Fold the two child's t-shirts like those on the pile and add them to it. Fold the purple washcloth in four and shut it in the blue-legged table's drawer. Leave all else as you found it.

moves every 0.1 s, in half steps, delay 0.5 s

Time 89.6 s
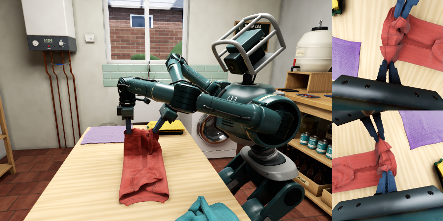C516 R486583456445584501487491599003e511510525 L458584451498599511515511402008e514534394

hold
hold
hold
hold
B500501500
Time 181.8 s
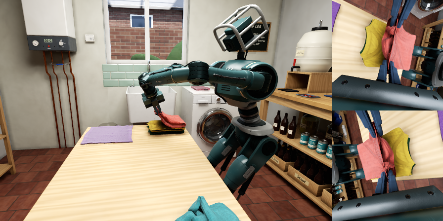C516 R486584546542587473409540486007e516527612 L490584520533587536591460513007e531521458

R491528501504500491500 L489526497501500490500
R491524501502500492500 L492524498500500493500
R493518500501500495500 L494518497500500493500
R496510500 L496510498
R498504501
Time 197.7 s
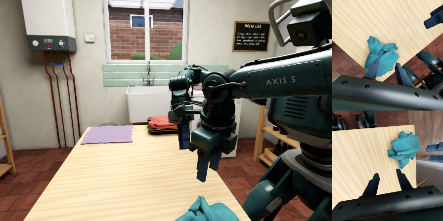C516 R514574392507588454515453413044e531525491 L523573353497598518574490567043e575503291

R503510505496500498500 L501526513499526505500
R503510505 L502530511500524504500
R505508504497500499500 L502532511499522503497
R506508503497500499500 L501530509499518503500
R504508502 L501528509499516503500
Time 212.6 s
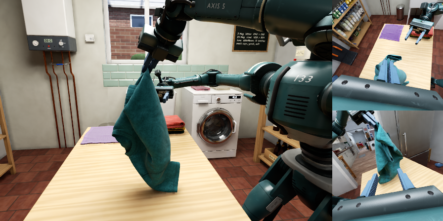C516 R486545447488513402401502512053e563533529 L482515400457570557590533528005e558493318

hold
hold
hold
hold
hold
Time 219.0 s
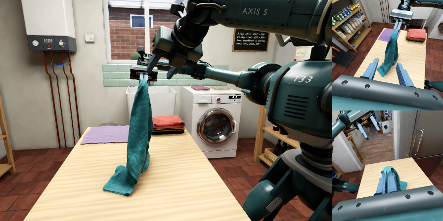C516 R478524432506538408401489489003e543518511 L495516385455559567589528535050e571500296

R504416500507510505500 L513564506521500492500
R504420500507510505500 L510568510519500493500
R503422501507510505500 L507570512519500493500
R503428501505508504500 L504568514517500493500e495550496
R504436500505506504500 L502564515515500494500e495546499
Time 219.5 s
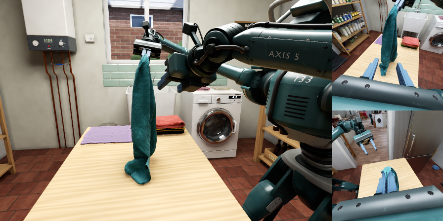C516 R479502435496547412402483495003e546506510 L501528383457545578590516540050e576512287

R503448501504506502500 L499554514513500495500e494542501
R503458501504506502500 L498546513510500497500e493538504
R502478499 L500526507506500499500e497522502
R500494500 Le500508500
hold
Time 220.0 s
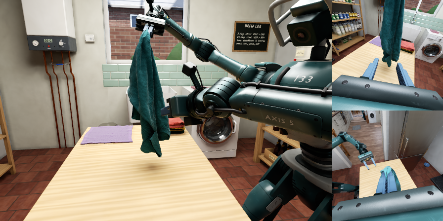C516 R481483435488552415402479501003e547495504 L502546386459534585591503542050e575526285

hold
hold
hold
hold
hold
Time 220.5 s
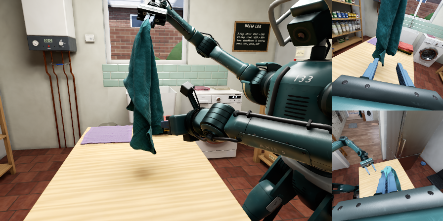C516 R481477435485553417402478504003e548491501 L502552388460530586591500542050e575531285

hold
hold
hold
hold
hold
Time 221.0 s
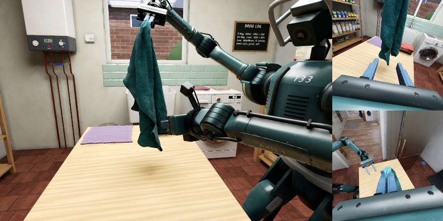C516 R481477435485553417402478503003e548491501 L502552388460531586591500542050e575531285

hold
hold
hold
hold
hold
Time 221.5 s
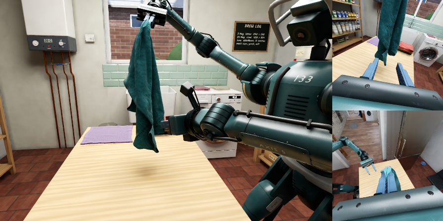C516 R481477435485553417402478503003e548491501 L502552388460531586591500542050e575531285

hold
hold
hold
hold
hold
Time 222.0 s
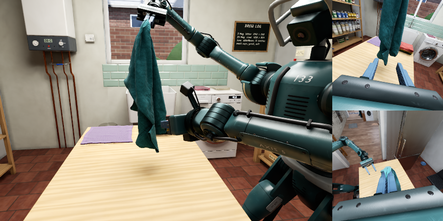C516 R481477435485553417402478503003e548491501 L502552388460531586591500542050e575531285

hold
hold
hold
hold
hold
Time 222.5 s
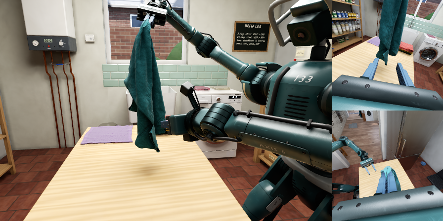C516 R481477435485553417402478503003e548491501 L502552388460531586591500542050e575531285

hold
hold
hold
hold
hold
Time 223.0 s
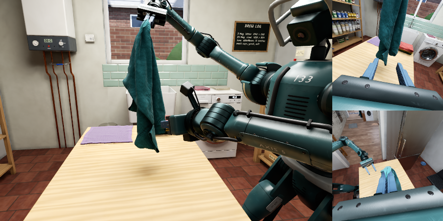C516 R481477435485553417402478503003e548491501 L502552388460531586591500542050e575531285

hold
hold
hold
hold
hold
hold
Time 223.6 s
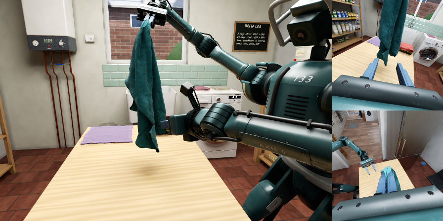C516 R481477435485553417402478503003e548491501 L502552388460531586591500542050e575531285

hold
hold
hold
hold
hold
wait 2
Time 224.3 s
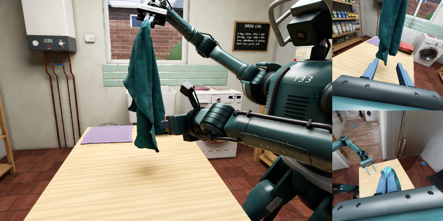C516 R481477435485553417402478503003e548491501 L502552388460531586591500542050e575531285

hold
hold
hold
hold
hold
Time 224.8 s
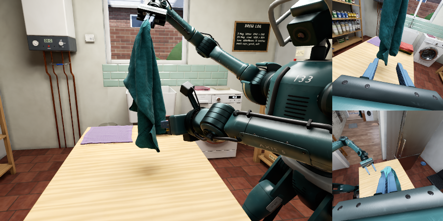C516 R481477435485553417402478503003e548491501 L502552388460531586591500542050e575531285

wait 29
R500498500502498503500
R500498500504496507500
R500500500508494509500
R500500500508494509500 L497502499
R500500500509492511500 L497502499500502500500
R500500500510492513500
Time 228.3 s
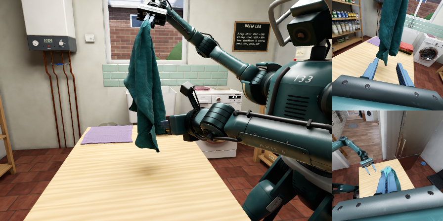C516 R481477435485553417403478503003e548491501 L502552388460531586591500542050e575531285

R500500500510492513500 L500502500
R500500500511490515500
R500500500512490514500 L500502500
R500500500513490515500 L500502500501502502500
R500502500513490515500 L500502500
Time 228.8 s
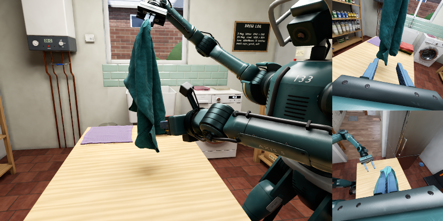C516 R481477435485558420405469495003e547490499 L502552388460531587591500542050e574532285

R498502501513488518500 L498502501
R498502501513488518500 L498502501502500499500
R500502500515486519500
R502502499518486520500 L499502498
R502500499516486521500 L499502498501502502500
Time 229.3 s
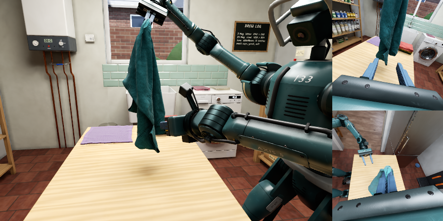C516 R481477435484563424410459484003e547488496 L502553388461530587591500541050e574533286

R501502502516486521500
R500504500516486521500 L498502501
R500502500516486521500 L498502501
R500502500517484522500 L498504501502502499500
R500502500517484522500
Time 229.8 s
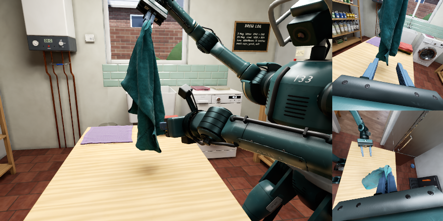C516 R481478435481571432422447466003e547485493 L502553388461529587591500540050e574535286

R500502500519484521500 L500502500
R500502500519484521500e512490500 L499502498501502502500
R502504499519484521500
R502504499519486521500 L497504499
R502504499521486520500
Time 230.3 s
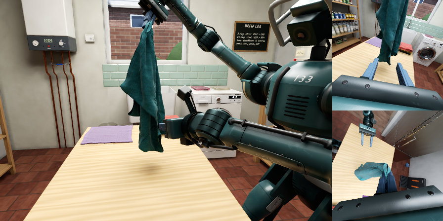C516 R481479435475576440437440450003e548484493 L501554388462529588592500539050e574536286

R502502499523486519500 L500502500503502501500
R503502498524486518500 L499502498
R505502497522486518500
R505504497522484518500 L498502501
R503504498522486518500 L498502501500502500500
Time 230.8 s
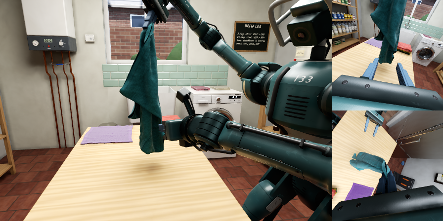C516 R481480435467580451460440430003e551482494 L501555388463528589592500538050e574538286

R505502497522486518500
R506502494520486519500 L499502498
R505504497519486517500 L500504500501500502500
R505506497519488517500 L498504501
R504506495518488515500 L498502501502502499500
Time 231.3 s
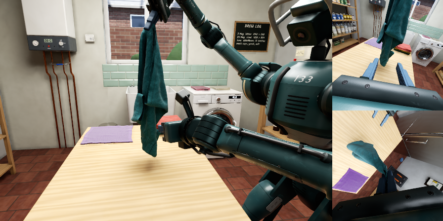C516 R482481434458583463480451415003e552480494 L501555388464527590593500537050e574540287

R504506495518488515500 L499502498
R502506496518488515500
R502506496517488513500 L500502500501500502500
R502506496516490512500e509494504 L498502501
R501508495514492513500
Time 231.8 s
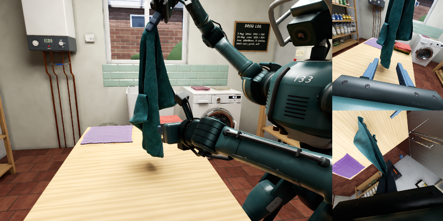C516 R483482433449581472497466406003e554479495 L500556388465526590593500536050e574542287

R501508495513492511500 L500500500500502500500
R502514496512492509500 L500502500
R501522497511494507500
R501528497510496506500
R501528495510496506500
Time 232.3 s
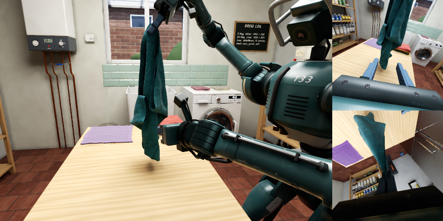C516 R484484432441578479510481402003e556478497 L500557388466525591594500535050e574543287

R501526495509496504500
R501524497506498503500 L498502501503502501500
R500514500504498502500
R500506500 L500500500500500500500
hold
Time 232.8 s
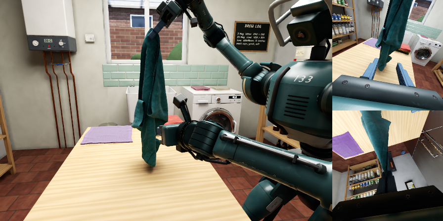C516 R484489431436575484517493402003e556480498 L500557388466525591594500535050e574543287

hold
hold
hold
hold
hold
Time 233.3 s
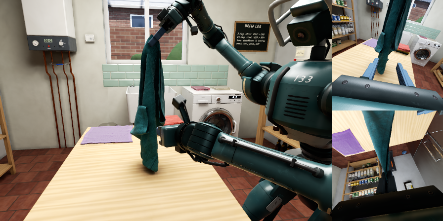C516 R484493431435574485519497402003e556480499 L500557388467524591594500534050e573544288

hold
hold
hold
hold
hold
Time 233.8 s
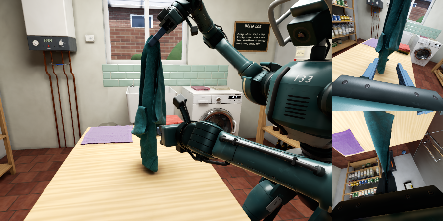C516 R484493431435574485519497402003e556480499 L500557388467524591594500534050e574544288

hold
hold
hold
hold
hold
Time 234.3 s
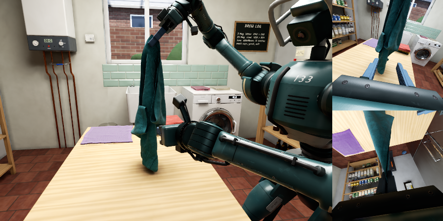C516 R484493431435574485519497402003e556480499 L500557388467524591594500534050e574544288

hold
hold
hold
hold
hold
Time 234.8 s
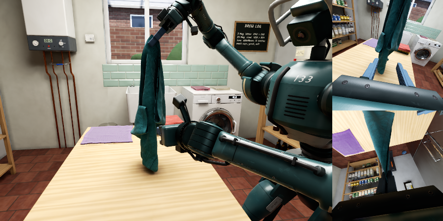C516 R484493431435574485519497402003e556480499 L500557388467524591594500534050e574544288

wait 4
L495500507500506500500
L490498515497512499496
L488498523497518499500
L484494528498522501497
L480496533497526499500
L479496535497528499497
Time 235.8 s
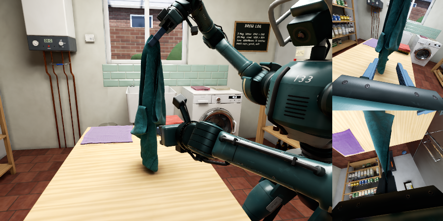C516 R484493430435574485519497402003e556480499 L500557388467524591594500534050e573544288

L480496537496530500500
L480494537496528500500
L481494534497526499500
L483496531497524499496
L485496525498520501500
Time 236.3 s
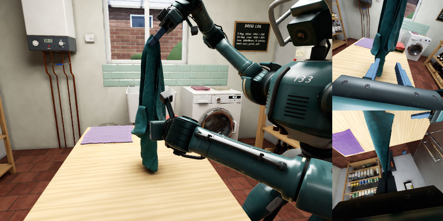C516 R484493430435574485519497402003e556480499 L496556394483526595599500517043e564546296

L488496519498514501500e476500551
L494500510
L499502503500502500500
hold
hold
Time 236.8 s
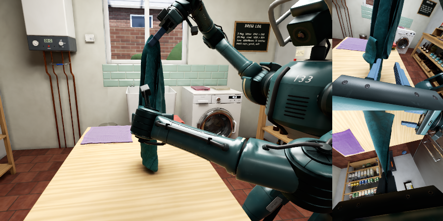C516 R484493431435574485519497402003e556480499 L490555404510529595599500489036e549544317

hold
L501502509
L501506518500500500503
L504508528
L505508532
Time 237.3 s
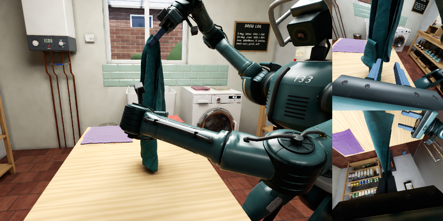C516 R484493430435574485519497402003e556481499 L489555406515529595599500484036e548545321

L504510535
L503510533
L503508529
L503506521
L503504512
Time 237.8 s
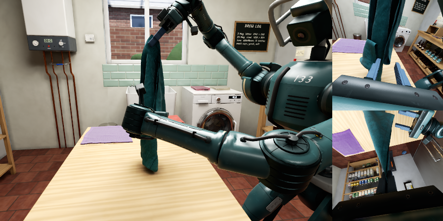C516 R484493431435574485519497402003e556481499 L490556411515529595599500484039e547546324

hold
hold
hold
L500500500500500500461
hold
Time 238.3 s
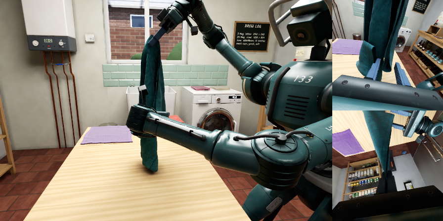C516 R484493431435574485519497402003e556481499 L491558417515529595599500484039e546548327

hold
hold
hold
hold
hold
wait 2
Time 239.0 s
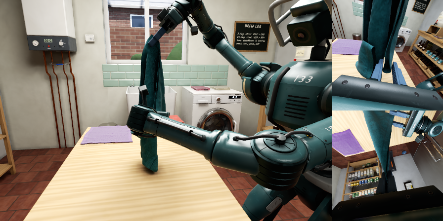C516 R484493431435574485519497402003e556481499 L491558418515529594599500484016e546548327

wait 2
R500498500 L502492492497498499500
R498496501499502498500 L504486484495494499500
R499494498497502499500 L506482478495492499500
R498496497497500499500 L508480474494492497500e508478463
R496498498496500498500 L508476474494492497500
